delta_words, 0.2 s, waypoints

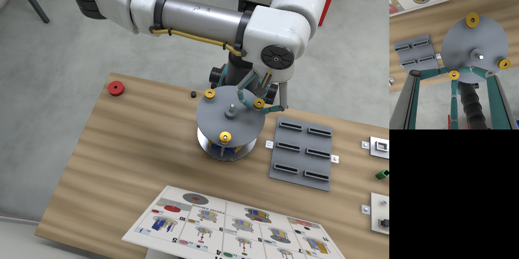R 148 589 337, 0 100 0, -54 0 84, 32, tips 0 -23 200, 20 11 200, -20 11 200. Camera 738, -3 91 41, 100 3 0

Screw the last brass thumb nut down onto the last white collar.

R away 1 ccw 36 open 1t500501500i499499500m500500500
